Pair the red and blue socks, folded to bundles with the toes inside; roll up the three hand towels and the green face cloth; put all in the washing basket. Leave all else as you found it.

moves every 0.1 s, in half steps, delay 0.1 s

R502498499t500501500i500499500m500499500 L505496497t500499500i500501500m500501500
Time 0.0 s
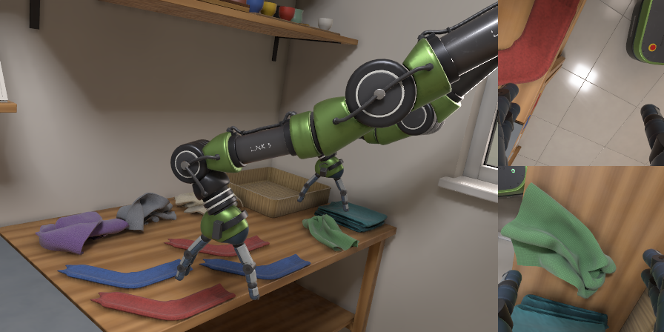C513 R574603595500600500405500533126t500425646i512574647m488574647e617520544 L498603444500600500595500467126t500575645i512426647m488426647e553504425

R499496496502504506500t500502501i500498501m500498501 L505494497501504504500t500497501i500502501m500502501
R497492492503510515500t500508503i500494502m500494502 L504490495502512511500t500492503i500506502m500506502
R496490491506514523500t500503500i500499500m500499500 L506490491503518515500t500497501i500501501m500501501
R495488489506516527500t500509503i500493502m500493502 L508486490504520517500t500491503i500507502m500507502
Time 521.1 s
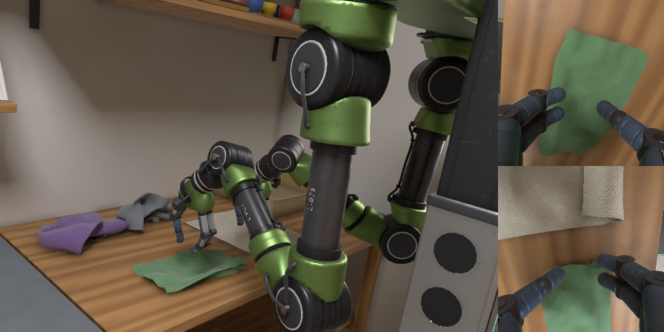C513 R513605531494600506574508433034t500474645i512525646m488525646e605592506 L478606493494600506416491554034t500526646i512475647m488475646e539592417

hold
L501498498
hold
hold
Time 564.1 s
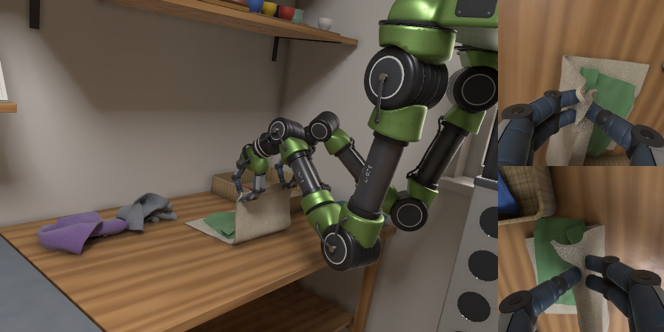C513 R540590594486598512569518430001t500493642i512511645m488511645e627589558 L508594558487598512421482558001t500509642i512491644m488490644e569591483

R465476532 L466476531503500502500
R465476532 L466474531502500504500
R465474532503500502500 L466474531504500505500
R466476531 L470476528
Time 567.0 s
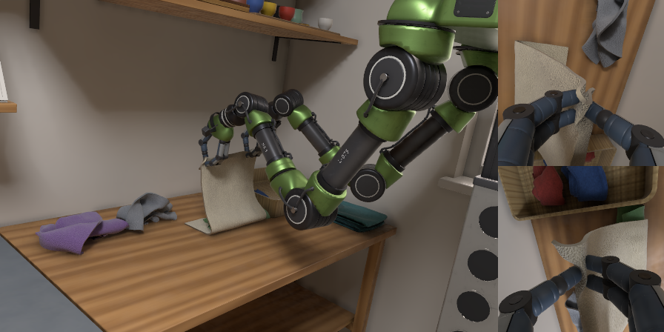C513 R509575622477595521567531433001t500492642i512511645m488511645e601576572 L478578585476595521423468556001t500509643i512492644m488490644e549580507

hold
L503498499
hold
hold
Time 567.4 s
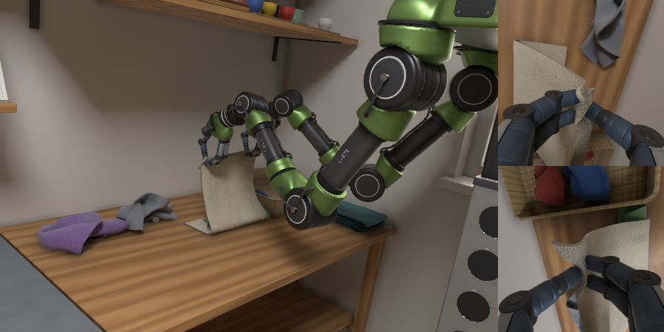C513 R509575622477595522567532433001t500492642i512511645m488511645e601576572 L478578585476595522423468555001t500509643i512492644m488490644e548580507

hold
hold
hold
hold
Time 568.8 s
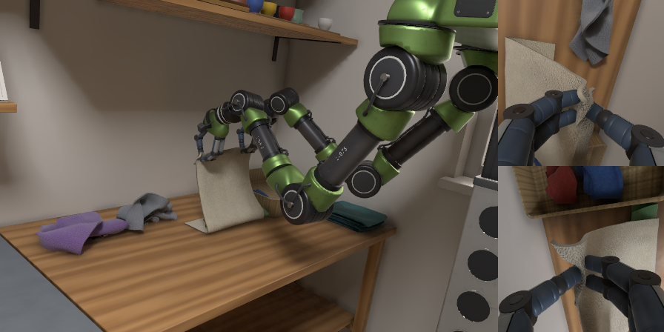C513 R505573625474594524566535433001t500492642i512511645m488511645e598573574 L474576589474593524424465555001t500509643i512492644m488490644e546578510

R465480532506500506500 L466480531506500506500
R465480532506500506500 L465480532505500508500
R464482534507500507500 L465480532505500508500
R464482534507500507500 L464480534507500507500
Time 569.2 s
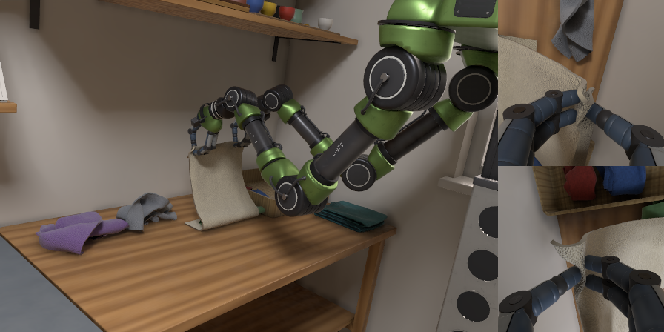C513 R497570632471592527564540435001t500492642i512511645m488510645e594569576 L467573596470592527425460554001t500509643i512492644m488490644e542575514

R464482534506500506500 L465482532507500507500
R466480531505500508500t500514493 L466482531506500506500
R477486521 L477486521504500505500
Lt500485493
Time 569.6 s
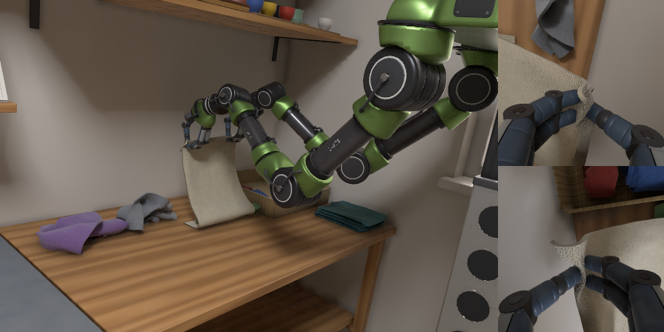C513 R491567637468590529563544436001t500492642i512511645m488510645e590565579 L461570601467590530427456552001t500509643i512492644m488490644e539571518

L499496502
hold
R503498499
hold
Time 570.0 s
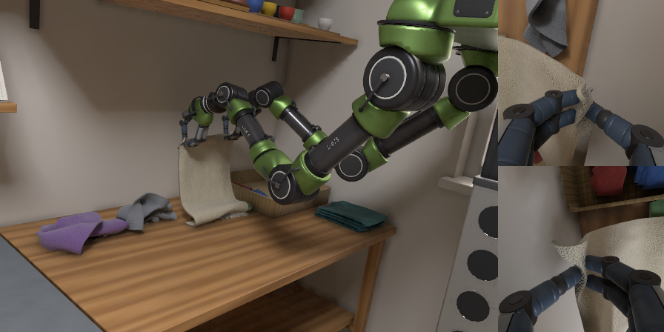C513 R489566640466589530562545436001t500492642i512511645m488510645e589564580 L459569603466589531427454552001t500509643i512492644m488490644e538570518

hold
hold
hold
hold
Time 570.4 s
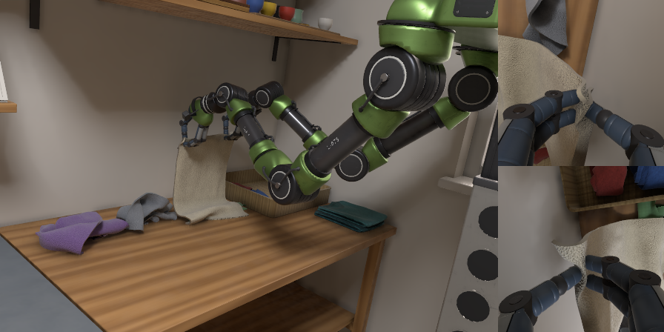C513 R489566640466589530562545436001t500492642i512511645m488510645e589564580 L459569603466589531427454552001t500509643i512492644m488490644e538570518

hold
hold
hold
hold
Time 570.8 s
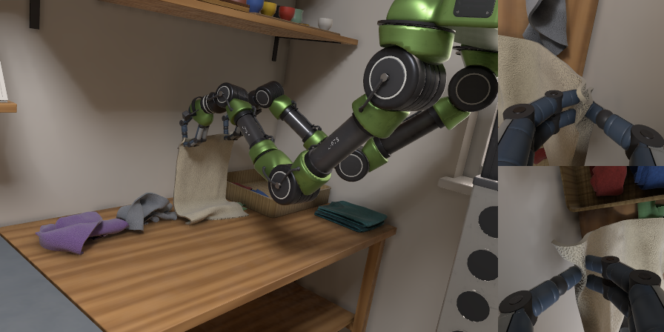C513 R489566640466589530562545436001t500492642i512511645m488510645e589564580 L459569603466589531427454552001t500509643i512492644m488490644e538570518

hold
hold
hold
hold
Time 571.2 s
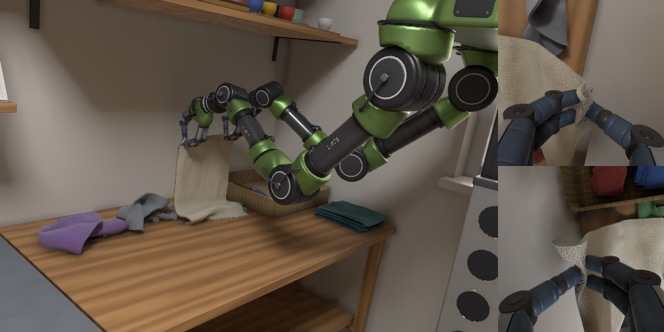C513 R489566640466589530562545436001t500492642i512511645m488510645e589564580 L459569603466589531427454552001t500509643i512492644m488490644e538570518

hold
hold
hold
hold
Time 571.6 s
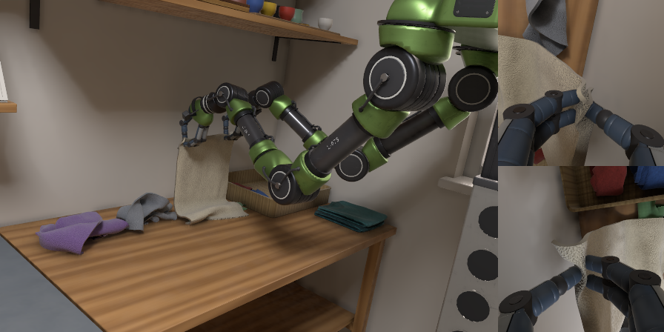C513 R489566640466589530562545436001t500492642i512511645m488510645e589564580 L459569603466589531427454552001t500509643i512492644m488490644e538570518

R520482484503500502500 L517482485503500502500
R537468469506500506500 L533466471506498506500
R550456456507500507500 L545454460507498507500
R553452453509500508500 L548452457507498507500
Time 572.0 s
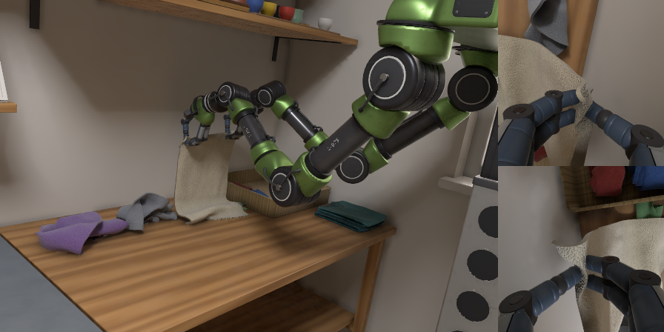C513 R491564638465588531562547437001t500492642i512511645m488510645e591566579 L461567601465588532428453551001t500509643i512492644m488490644e540571517

R553454453509500508500 L548454457507498507500m500512496
R554460452507500507500 L550456456507498507500
R556464450509500508500 L553462453509498508500i500511495
R560468446508500510500 L559466448509498508500
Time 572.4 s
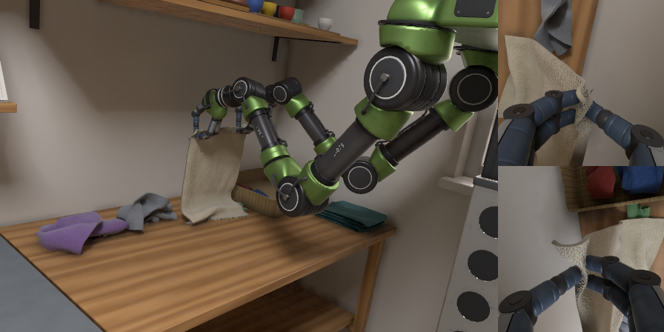C513 R500556630460584536559553440001t500492642i512511645m488510645e596572574 L469559594461585536430447547001t500510643i512492644m488491644e544576513

R563474445510500511500 L562474444511498509500t500484492m500512495
R563482445508500510500 L562482444511498509500
R558494449 L557496448506498506500
R552508452502500501500 L552506455
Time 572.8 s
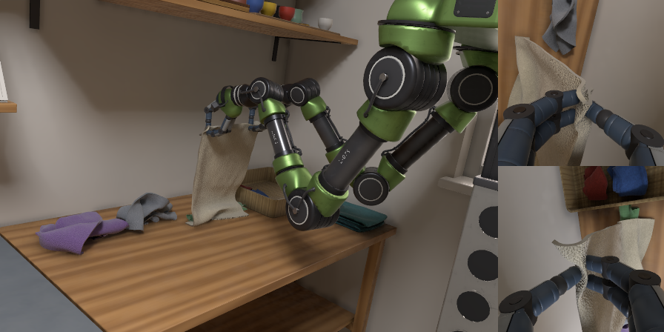C513 R509552622456580540556559442001t500492642i512510645m488510645e603578568 L477554586456581540432441544001t500510643i512492644m488491645e551582506

R547518459 L547518459498500499500
R544528461498500496500 L544526461497500498500
R542532463496500495500 L541532462496500495500
R540536464494500494500 L540536464494500494500
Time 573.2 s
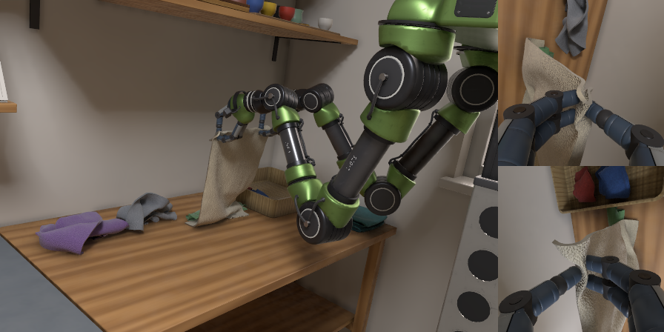C513 R518553614455579541555561443001t500492642i512510645m488510645e611583564 L486556578455579541432440542001t500510643i512492644m488491645e557586499

R539540465494500491500 L539540465493500493500
R538542467492500490500 L538542467491500492500
R537542469492500490500 L537542469492500490500
R534540469491500492500 L534540469492500490500
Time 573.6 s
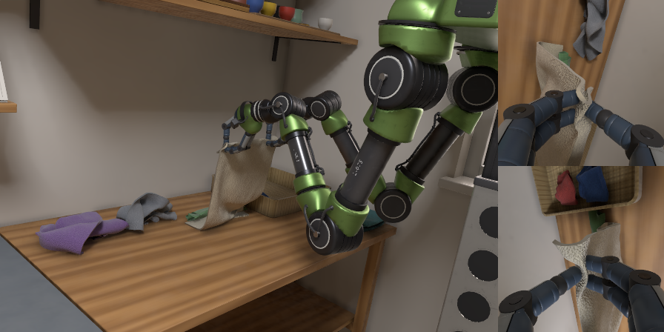C513 R525560608458582538558557441001t500492642i512510645m488510645e618586561 L493562572458582538430444544001t500510643i512492644m488491645e563589493

R526528478 L526528478
hold
L505504496
hold
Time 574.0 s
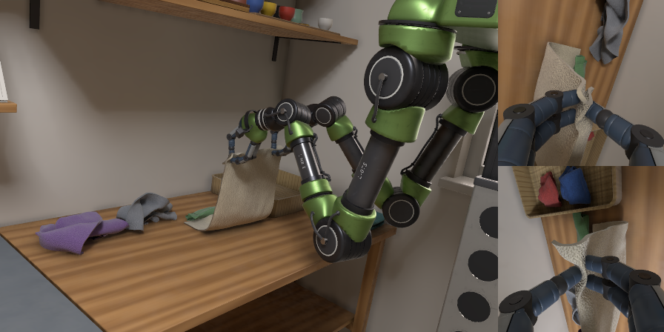C513 R530566603461585535560552439001t500492642i512510645m488510645e622588559 L498569568462586535428449547001t500509643i512492644m488491645e566590488

hold
hold
hold
hold
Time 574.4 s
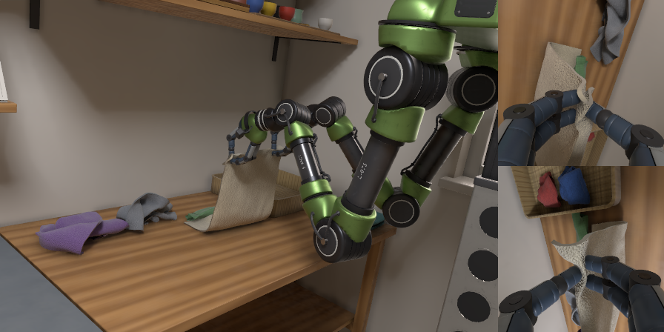C513 R530567603462586534560552439001t500492642i512510645m488510645e622588559 L498569568462586535428449547001t500509643i512492644m488491645e566590488

hold
hold
hold
R501500498
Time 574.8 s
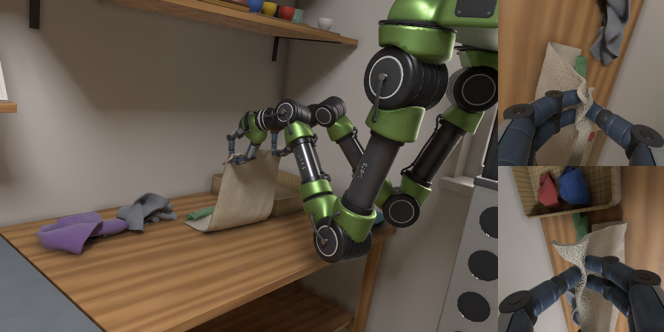C513 R530566603462586535560552439001t500492642i512510645m488510645e622588559 L498569568462586535428449547001t500509643i512492644m488491645e566590488

hold
hold
hold
hold
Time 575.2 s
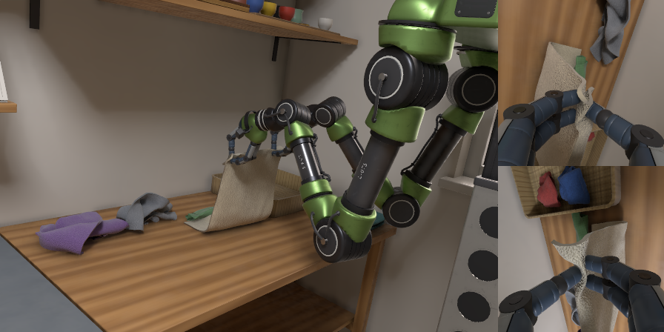C513 R530567603462586535560552439001t500492642i512510645m488510645e622588559 L498569568462586535428449547001t500509643i512492644m488491645e566590488

hold
R519520486496500495500 L516518486496500495500
R533542471494500491500 L531540474493500493500
R545558460490500489500 L541556465489500491500
R548562457490500489500 L545560460489500488500
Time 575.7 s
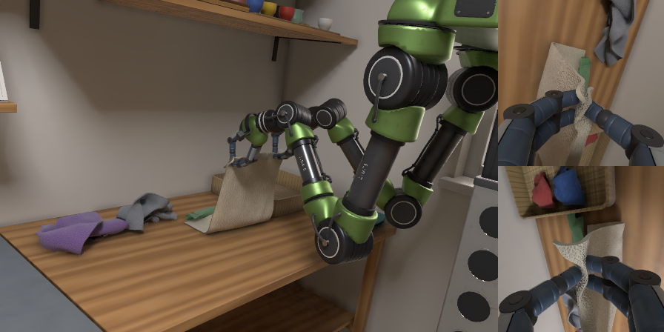C513 R532570601464587533561549438001t500492642i512511645m488510645e625589558 L500572566464587533427451548001t500509643i512492644m488491645e567591486

R548564457489500488500 L544560461489502488500
R547566459490500486500i500487494 L544562461489502488500
R546566458490500486500 L542562463489502488500
R546564458489500488500m500488495 L541562462489500488500
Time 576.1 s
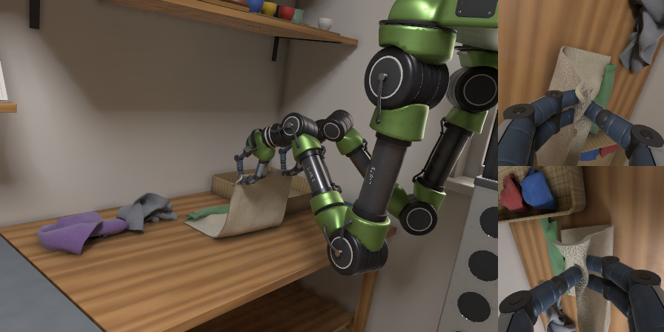C513 R540581593470591527564541435001t500492642i512511645m488511645e635591555 L507583559470591527424460551001t500509643i512492644m488491645e573592477

R547564459489502488500 L541560462489500488500
R547562459489502488500 L542560463489502488500
R545562460489500488500 L542558463489502488500
R542560463489500488500 L541556465489502488500
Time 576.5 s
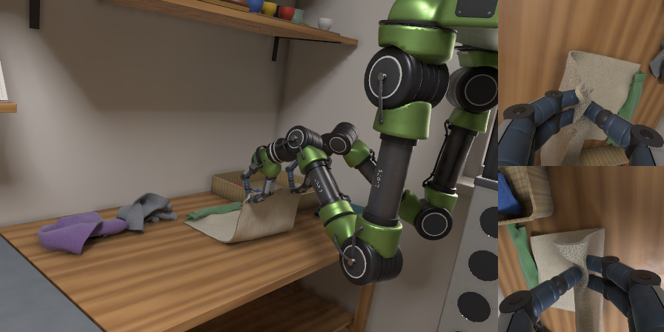C513 R548593586477595522567532432001t500493642i512511645m488511645e645592553 L515594553476595521422469554001t500509643i512492644m488490645e578593468

R540558464489500488500 L539556465490502489500
R541556465490502489500 L538554467489504491500
R541556465490502489500 L538554467489504491500
R541556465490502489500 L539554465490504489500
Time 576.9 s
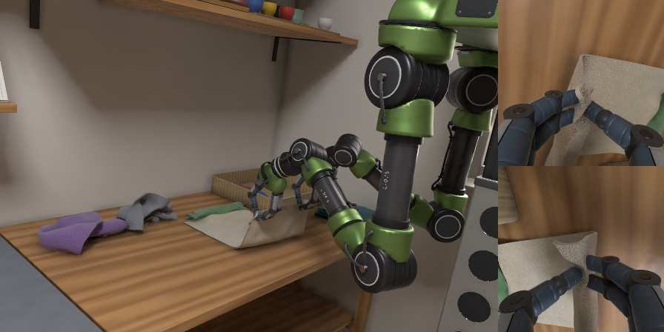C513 R555603580483597516568523431001t500493642i512511645m488511645e653593552 L521604547483597515421477557001t500509643i512492645m488490645e583592460

R539556465490502489500 L539552465490502489500
R539556465490502489500 L536552466490502489500
R539552465491500492500 L536552466491502492500
R539552465493500493500 L535550468493504493500
